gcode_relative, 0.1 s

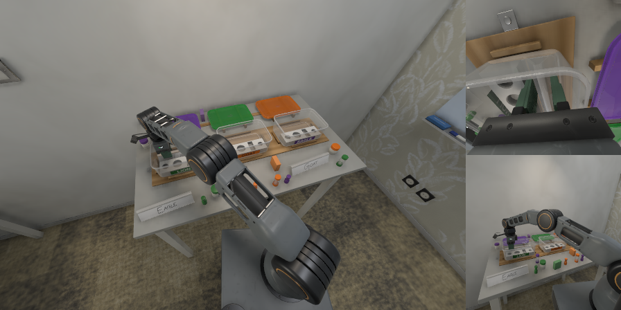R 505 438 45, 0 0 -100, 97 26 0, 26. Base. Head -2 52. Camera 15 164 642, 61 -2 -79, -3 -100 0

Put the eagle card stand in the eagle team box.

G91 G1 X-8.4 Y1.3 Z13.9 A-0.1 B0.0 C0.2 S26.4
